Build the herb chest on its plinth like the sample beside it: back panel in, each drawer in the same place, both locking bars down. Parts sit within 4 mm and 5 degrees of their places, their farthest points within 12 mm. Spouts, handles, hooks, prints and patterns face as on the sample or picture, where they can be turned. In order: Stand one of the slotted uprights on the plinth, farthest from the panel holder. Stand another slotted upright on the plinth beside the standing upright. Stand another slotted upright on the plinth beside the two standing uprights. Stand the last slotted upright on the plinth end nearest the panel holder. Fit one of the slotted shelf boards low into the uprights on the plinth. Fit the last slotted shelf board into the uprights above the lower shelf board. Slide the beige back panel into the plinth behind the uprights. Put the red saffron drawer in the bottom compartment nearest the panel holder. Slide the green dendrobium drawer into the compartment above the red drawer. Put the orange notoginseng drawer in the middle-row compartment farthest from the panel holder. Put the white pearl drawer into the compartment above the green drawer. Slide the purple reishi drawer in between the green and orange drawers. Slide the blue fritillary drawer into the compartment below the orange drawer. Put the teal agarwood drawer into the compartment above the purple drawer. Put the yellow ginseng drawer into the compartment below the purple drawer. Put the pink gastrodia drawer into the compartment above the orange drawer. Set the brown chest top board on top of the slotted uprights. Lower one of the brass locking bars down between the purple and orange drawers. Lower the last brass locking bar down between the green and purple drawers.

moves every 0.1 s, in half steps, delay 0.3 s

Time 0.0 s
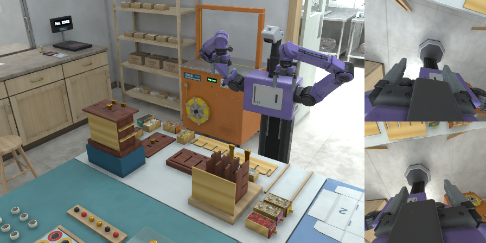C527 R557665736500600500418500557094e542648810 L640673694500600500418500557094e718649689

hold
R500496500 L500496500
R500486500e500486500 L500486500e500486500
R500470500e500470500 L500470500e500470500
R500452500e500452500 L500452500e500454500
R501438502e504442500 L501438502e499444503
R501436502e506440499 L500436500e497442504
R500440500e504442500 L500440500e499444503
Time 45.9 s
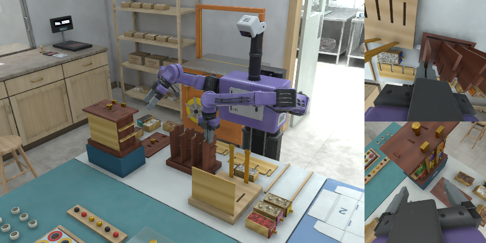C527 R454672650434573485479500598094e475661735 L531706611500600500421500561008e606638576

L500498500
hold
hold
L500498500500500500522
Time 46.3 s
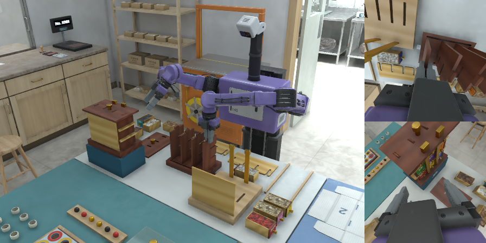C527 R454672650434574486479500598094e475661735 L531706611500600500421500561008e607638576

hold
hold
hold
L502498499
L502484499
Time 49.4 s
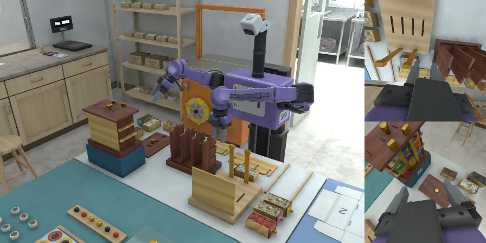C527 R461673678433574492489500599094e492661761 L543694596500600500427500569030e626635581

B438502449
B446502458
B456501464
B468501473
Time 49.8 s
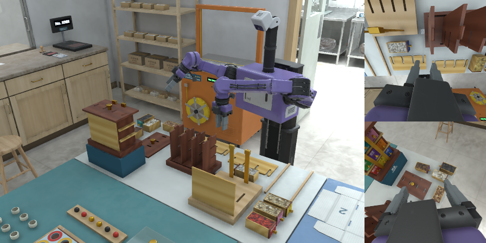C527 R480672720432574503504500600094e523661797 L548694627500600499439500579030e627634599

B482500485
R494504492 L496502493
hold
hold
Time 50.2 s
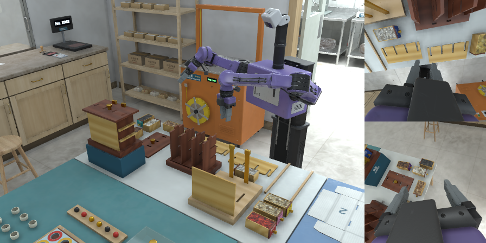C527 R498672747433573509514501599094e547661819 L555694647499600499447500585030e631634611

hold
hold
hold
hold
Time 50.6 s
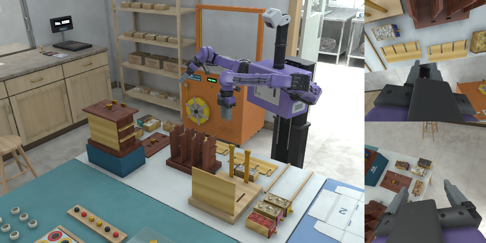C527 R498673747433574510515500599094e549661820 L555694647500600500448500585030e632634612

R499500498
hold
hold
L501500502
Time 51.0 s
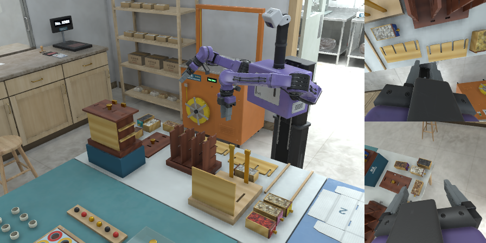C527 R498672749433574510515500599094e549661820 L555694648500600500448500585030e631634612

hold
hold
L495516507497496504500
L488534520495492507540
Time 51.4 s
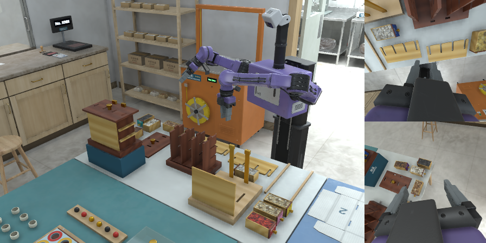C527 R498672749433574510515500599094e549661821 L555694648500600500448500585030e631634612

L476564540489486513540
L466588552484480517540
L458608562482476521529
L455616566481476524500
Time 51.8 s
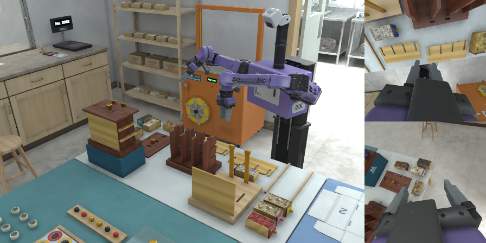C527 R498672749433574510515500599094e549661821 L555696649498600498446500584034e630635612

L456618568479476524500
L457616570479476524500
L458616567479474524500
L458612567481476524500
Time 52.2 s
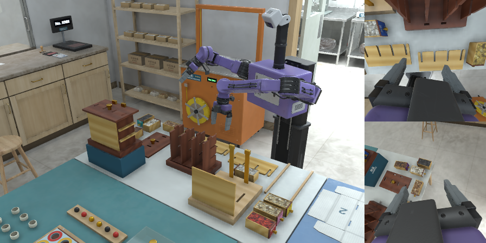C527 R498672749433574510515500599094e549661821 L548712658489599488436502577094e621640617

L464596557483480520500
L473572543488484515500
L483542524492490511500
L492518511
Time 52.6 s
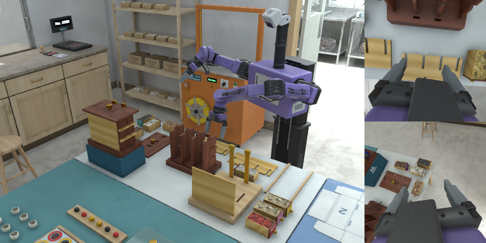C527 R498672749433574510515500599094e549661821 L541732670479594473425502566094e607647629

hold
hold
L500500500
hold
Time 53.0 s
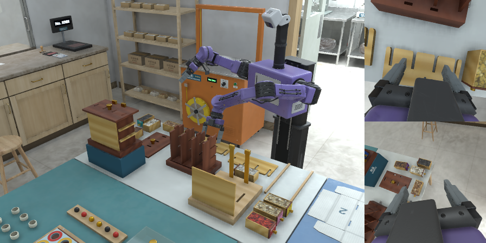C527 R498672749433574510515500599094e549661821 L537742676475591466421501561094e601653638

hold
L505516504
L508530507
L509540509
L508538507
L511528512
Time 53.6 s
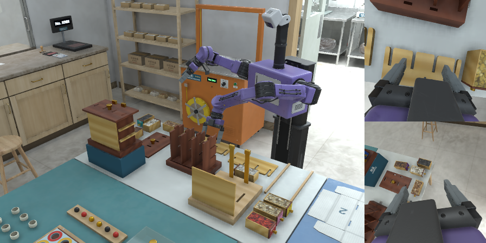C527 R498672749433574510515500599094e549661821 L537742676474591466421500561094e601653638

L516520519
L526510534
L536510544502500499500
L539510549
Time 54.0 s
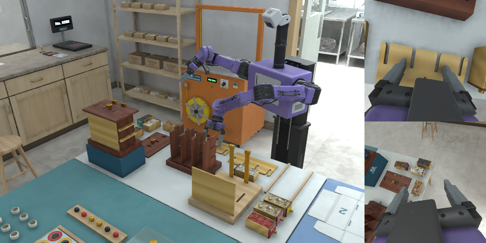C527 R498672749433574510515500599094e549661821 L539748677474590466421500561094e599657640

L534510543
L524510528
L515510515
hold
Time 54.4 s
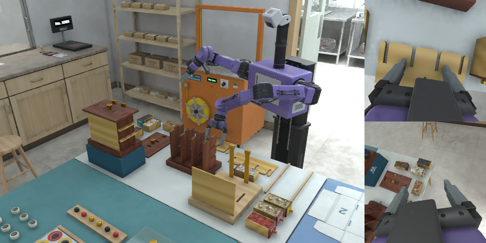C527 R498672749433574510515500599094e549661821 L543748683474590466421500561094e599656642

hold
hold
hold
hold
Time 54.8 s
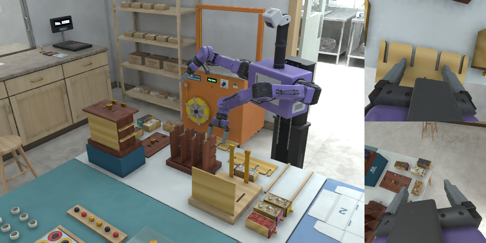C527 R498672749433574510515500599094e549661821 L546748686474590466421500561094e598656644

R498504492498494501500 L504494503
R498506483499486503500 L502478504505500502500
R496512471497474504500 L497470504513502511500
R498514461497464506500 L495470503520502521460e524492442
R498516454495456507500 L496476500526504529460e529502431
R500518448495452507500 L495480498529502534460e532512427
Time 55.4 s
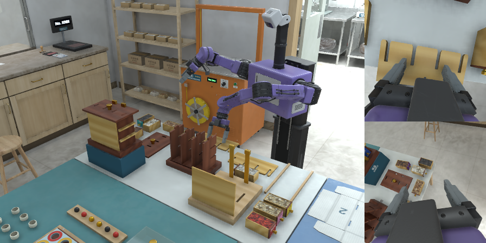C527 R498673747432573507511501599094e549661821 L546747687473591467421499561094e598655643

R497518447493452508500 L494482497530504536474e536512427
R497520447493452508500 L494482497531502538500
R498520449494452510500 L495482494529504539500
R500520448496452509500 L496480493527504540500
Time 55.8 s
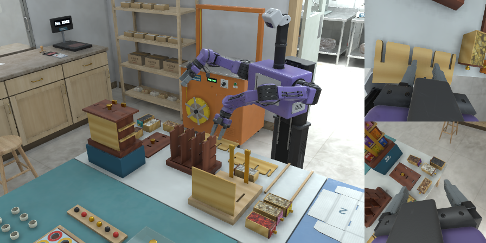C527 R498676739430571488486503599094e552664824 L545742687458589481424477560030e603654633

R499522446495452507500 L495480491526504541500
R499524442495452507500 L496480488526504541500
R498526440495452507500 L497482490524502542500
R498528436495452507500 L501482493524502542500
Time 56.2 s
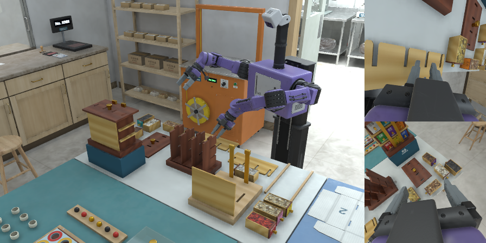C527 R497679731433566467459505591094e555666826 L544739686438579496433451556028e609657622

R499528433493452508500e495504496 L504484498520500544500e540562459
R499532428493454508500 L507484501519500544500
R501534423495454507500 L510486506517498545500
R500536419495454507500 L514488513515496546500
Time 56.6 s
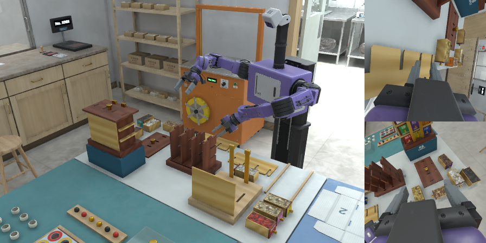C527 R497684720442563447435505576094e556667827 L544736684422562507449429548028e616663613

R502538413495452507500 L522494525514490545500
R505540410495452507500 L528498533512486545500
R504540408495452507500 L535504545511480544500e475598547
R505540410494456505500 L540508551511476542500
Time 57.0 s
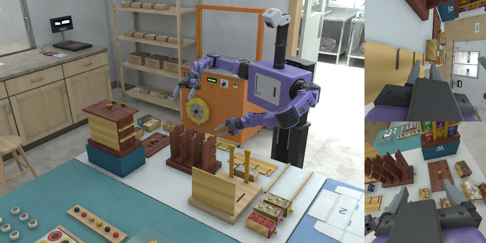C527 R497689707456558432417503556094e552667824 L546734686408539511468414540028e621674608

R505534423496462505500e458508450 L541514557510470537500
R505526441496472505500 L543520561509466531500
R503516467 L543526566511460526500
R502506486498492501500 L542528564513458520500
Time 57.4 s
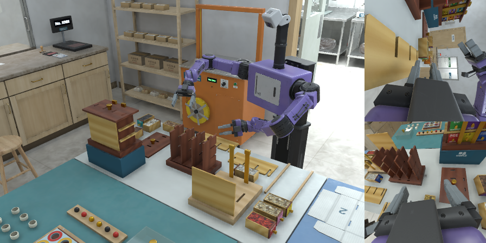C527 R497696692474555420405501532094e544666815 L552734693401515502487406531028e618689614

L537532553515456515500
L532534540515456512500
L523536522517456511500e558594594
L515538508519458510500e573588584
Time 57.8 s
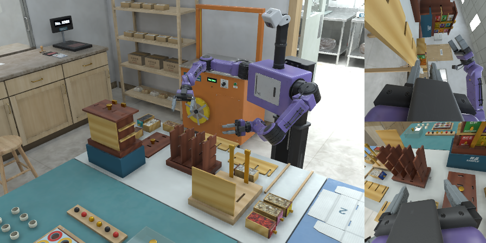C527 R498699686481553417402500522094e540667810 L559739703402501480495403523028e615709632

L509538491521458510500e576574573
L504538482521460510500e570558565
L501534477517468507500e551538550
L501528479512476505500e536524535
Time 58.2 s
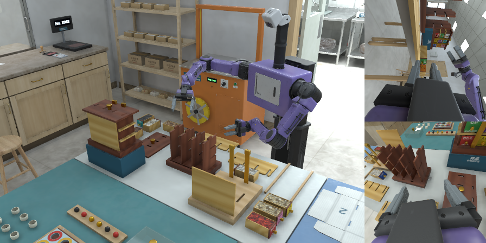C527 R498698686482553417402500522094e540667809 L562745707410498456497401511028e623726649

L500516487e519512519
L501506493504494503500
hold
hold
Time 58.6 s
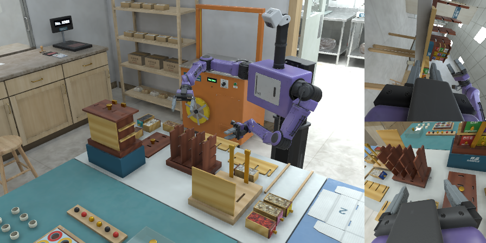C527 R498698686482553417402500522094e540667809 L562750704420499440500400501028e633734659

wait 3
L488500490
L475500482
L459498469
L452498464501500497500
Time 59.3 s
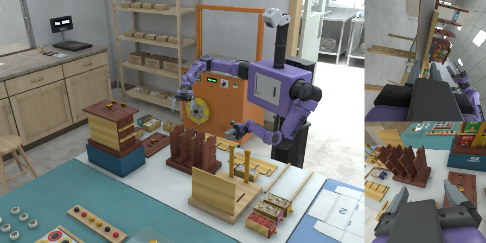C527 R498698686482553417402500522094e540667809 L562751703421499439501400500028e635735660

L455498465
L466500473
L480500483
hold
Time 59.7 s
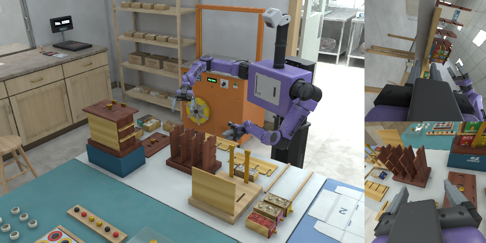C527 R498698686482553417402500522094e540667809 L557751699421499439500400500028e631732657

hold
L500500500501500502472
hold
hold
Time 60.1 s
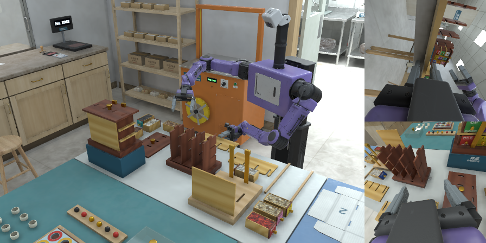C527 R498698686482553417402500522094e540667809 L552751696421500439499400500028e627730654

L500500500500500500500
L500496500
L500482500
L500466500
L500452500
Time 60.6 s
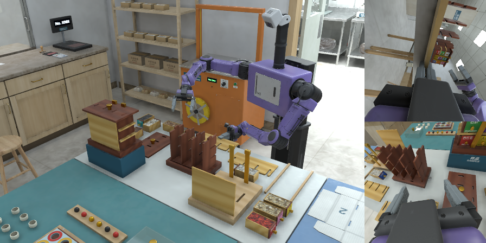C527 R498698686482553417402500522094e540667809 L552751696421500439500400500007e627730654

L502450499
L502464499
hold
L500494500
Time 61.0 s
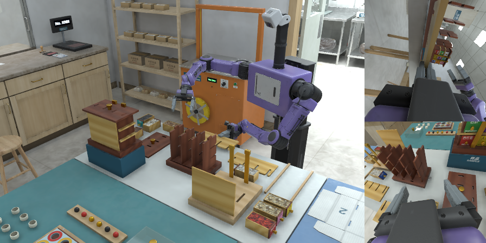C527 R498698686482553417402500522094e540667809 L552746696421501439500400500007e627730653

hold
hold
L494490488
L486480469
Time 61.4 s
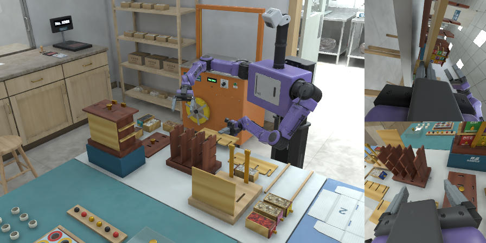C527 R498699686482553417402500522094e540667809 L552742695421500439500400500007e628730652

L470470439
L459466413
L449466393
L445468386
L446470384500500500500e496446414
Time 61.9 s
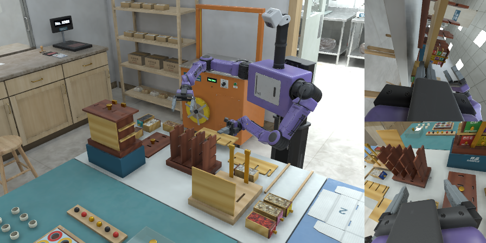C527 R498698686482553417402500522094e540667809 L550740691421500439500400500007e627728648

L449470389e502450422
L460476406e508460437
L470482430e506470456
L484490461
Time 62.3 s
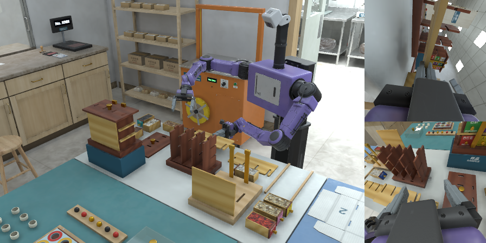C527 R498698686482553417402500522094e540667809 L541734673421500439500400500007e624719634

hold
L498498496
hold
hold
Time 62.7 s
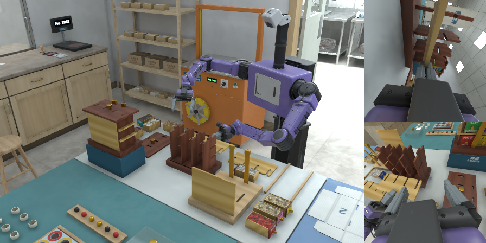C527 R498698686482553417402500522094e540667809 L535731660421501439499400500007e625713625

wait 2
L495498491
L490496485
L484496477
L480496474
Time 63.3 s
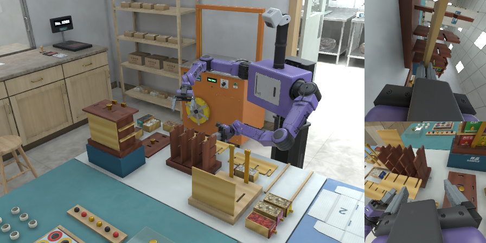C527 R498699686482553417402500522094e540667809 L535731659421501439499400500007e625713625

L472498463
L464498453
L460500444
L459500443
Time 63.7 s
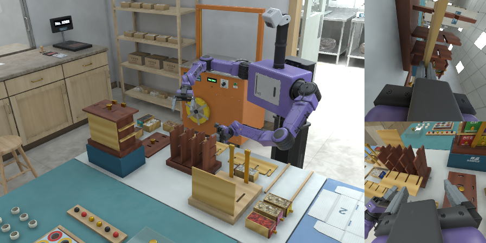C527 R498699686482553417402500522094e540667809 L532730656421501439499400500007e625712624

L462500445e502490487
L465500450e503492489
L466500452500500500500e501494493
L465500450
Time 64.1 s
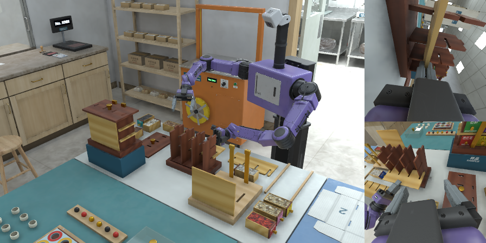C527 R498698687482553417402500522094e540667810 L526730648421501439500400500007e624709621

L464500449
L466500452
L471500457
L474500464
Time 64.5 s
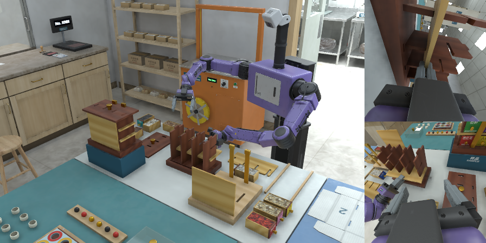C527 R498698687482553417402500522094e540667810 L521731641421501439500400500008e624708620

L483500475
hold
L494500489
hold
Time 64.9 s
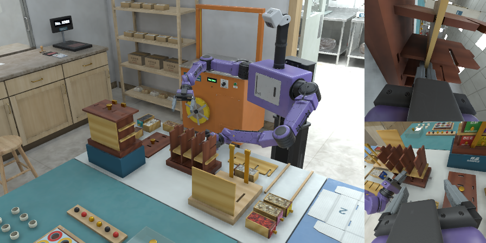C527 R498698686482553417402500522094e540667809 L517731635420501439500400500008e624706619

hold
L497498495
R499502498 L499500498500500500521
L500500500
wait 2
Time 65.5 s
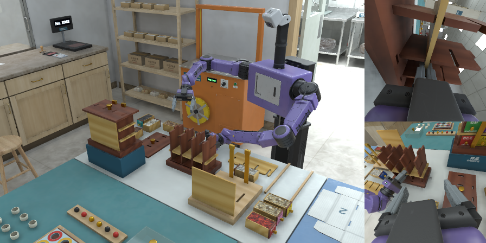C527 R498698687482553417402500522094e540667809 L516731635420501440500400500007e624706619

L505498504
L513500516
L525500530499502498500e507510501
L535500545497504495500
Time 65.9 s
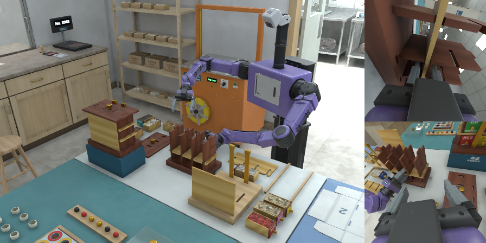C527 R498699686482553417402500522094e540667809 L516731635420501440500400500028e624706619

L538498548492508489540
L531496538487514480540
L523494522482520473540
L517488507479522468540
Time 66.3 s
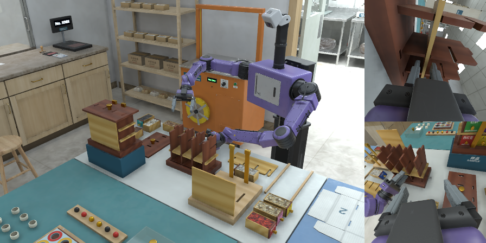C527 R498699686482553417402500522094e540667810 L520731639420501440499400500028e625707619

L519482501476524467540
L521476498475524466540e534460453
L525472496476526467540
L526468493476526467525
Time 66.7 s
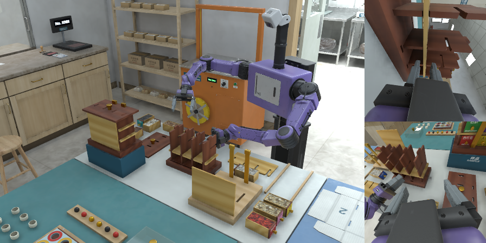C527 R498699686482553417402500522094e540667810 L524730644415507448486402510028e628704614

L528466490476526467500
L532464488476524467500
R504500498 L534460487476524467500
R516506487502500499500 L536458486476524467500
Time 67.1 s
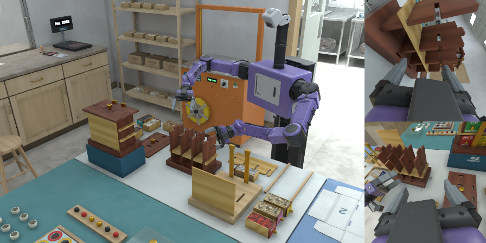C527 R498699686482553417402500522094e540667810 L528725644411518459470409527094e634697606

R534516475503500496500 L537456485476526467500
R562528454504502495500 L541454483476526467500
R585538438505502493500 L543452482476526467500e557442475
R601544425507502492500 L544448481477526469500
